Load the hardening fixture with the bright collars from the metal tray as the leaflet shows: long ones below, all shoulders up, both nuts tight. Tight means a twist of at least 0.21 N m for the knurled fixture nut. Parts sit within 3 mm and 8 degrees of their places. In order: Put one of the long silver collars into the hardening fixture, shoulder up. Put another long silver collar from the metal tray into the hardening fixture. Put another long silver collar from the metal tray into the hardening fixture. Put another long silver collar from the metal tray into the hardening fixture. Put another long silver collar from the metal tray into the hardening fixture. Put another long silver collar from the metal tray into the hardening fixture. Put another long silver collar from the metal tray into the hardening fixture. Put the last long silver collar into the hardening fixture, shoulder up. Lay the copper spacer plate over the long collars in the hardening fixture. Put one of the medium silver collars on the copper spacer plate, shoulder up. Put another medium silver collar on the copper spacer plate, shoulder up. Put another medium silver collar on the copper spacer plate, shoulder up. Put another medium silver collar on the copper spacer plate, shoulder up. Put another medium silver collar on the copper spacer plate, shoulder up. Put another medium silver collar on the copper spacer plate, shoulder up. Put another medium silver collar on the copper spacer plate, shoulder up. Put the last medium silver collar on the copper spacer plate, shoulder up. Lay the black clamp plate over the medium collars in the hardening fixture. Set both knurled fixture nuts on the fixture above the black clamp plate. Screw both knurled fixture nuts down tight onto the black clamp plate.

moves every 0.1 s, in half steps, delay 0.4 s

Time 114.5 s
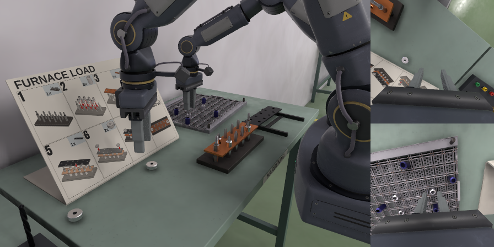C523 R506593505500600499441500419025e572494487 L479570385500600500487500401044e536461364

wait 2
R501512499
R500526497501500501500
R500532497
R499530499501500501475
R500518500
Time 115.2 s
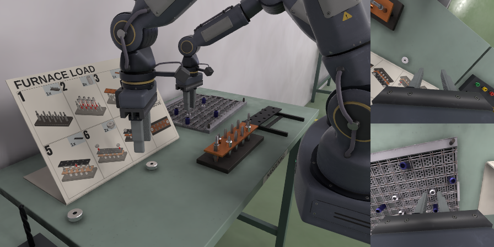C523 R506593505500600499441500419025e571494487 L479570385500600500487500401044e536461364

hold
R503500500
hold
hold
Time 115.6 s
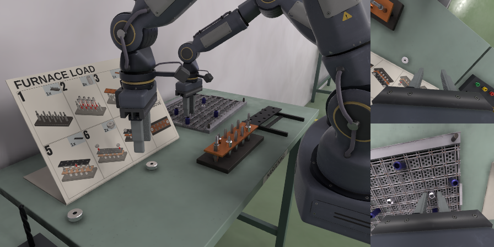C523 R506599505500600500441500419025e570497487 L479570385500600500487500401044e536461364

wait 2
R501476499
R504450496
R507422481
R516414463e531446485
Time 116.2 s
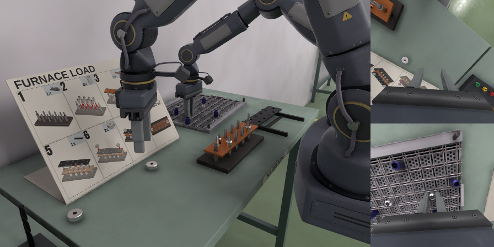C523 R506600505499600500441500419016e570497487 L479570385500600500487500401044e536461364

R526430436
R536454413499500499500
R539474402
R540480400
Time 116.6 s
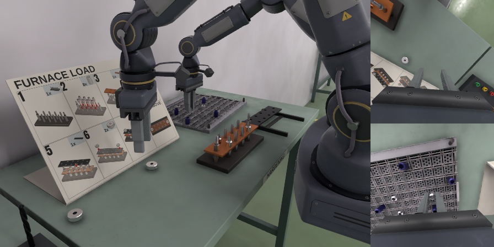C523 R507591504499600500441500420016e572492486 L479570385500600500487500401044e536461364

R542484402
R543484397
R542486399
R540486400
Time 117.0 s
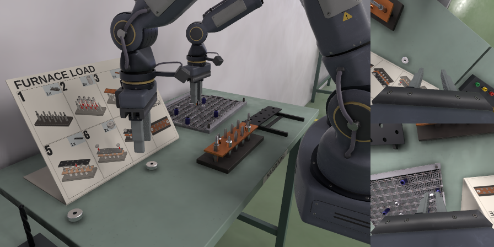C523 R513580487499600500441500419016e579479480 L479570385500600500487500401044e536461364

R540484400
R540486400499498499500
R536498410
R532510426
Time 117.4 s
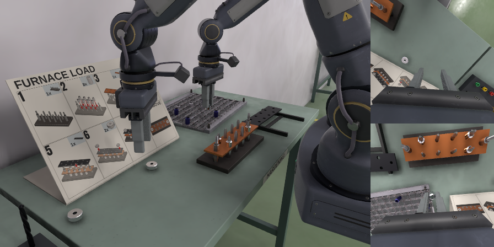C523 R521577466500600500441500419016e584470471 L479570385500600500487500401044e536461364

R522518454
R511520480
R503514494
R501508499
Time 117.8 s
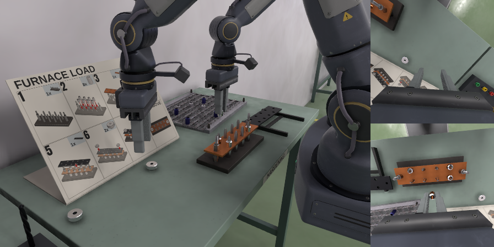C523 R529575445500600500441500419016e586465462 L479570385500600500487500401044e536461364

hold
R503500500
hold
hold
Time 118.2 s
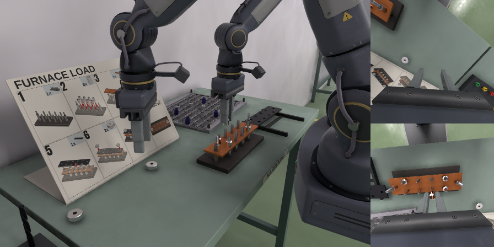C523 R532579439500600500441500419016e584466459 L479570385500600500487500401044e536461364

R501510501
R501520501
R501528501
R503530500
R503532500
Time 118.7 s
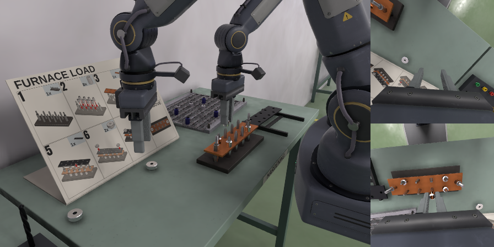C523 R532579439500600500441500419016e584466459 L479570385500600500487500401044e536461364

R503530500501500501510
R501520501500500500509
R501508501500500500500
hold
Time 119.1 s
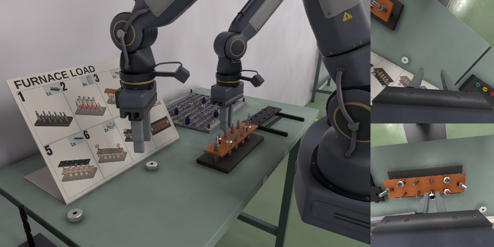C523 R532586439500600499441500419016e579469459 L479570385500600500487500401044e536461364

hold
R501498499
hold
hold
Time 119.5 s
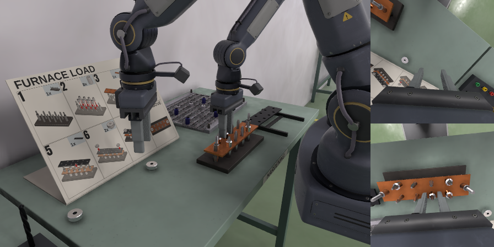C523 R531589439500600500441500419026e578470458 L479570385500600500487500401044e536461364

R503498500
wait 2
R503476500
R501450504
R499430518
R497426541
R496454571e533494543
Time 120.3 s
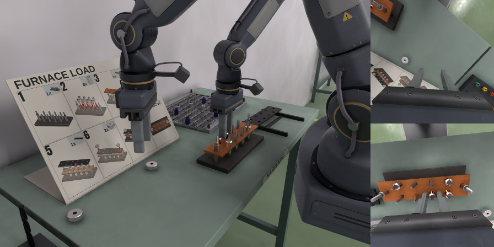C523 R531589439500600500441500419025e579469458 L479570385500600500487500401044e536461364

R493488596
R491508608
R489510606
R491510605
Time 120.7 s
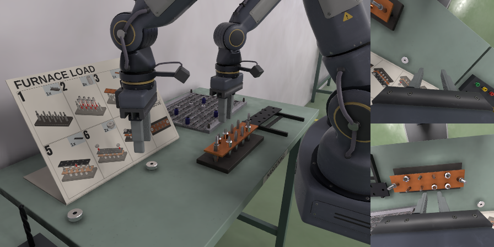C523 R531576443500600500441500419025e586465461 L479570385500600500487500401044e536461364

R492512603
R491512608
R489510609
R491510608
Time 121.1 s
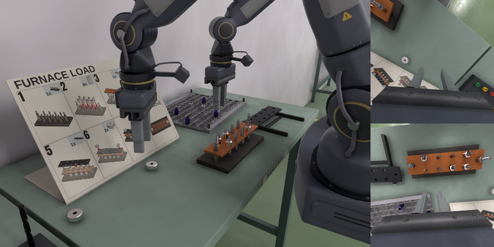C523 R529576465500600499441500419025e589467472 L479570385500600500487500401044e536461364

R491510605501502501500
R491510605
R489510603
R491512605
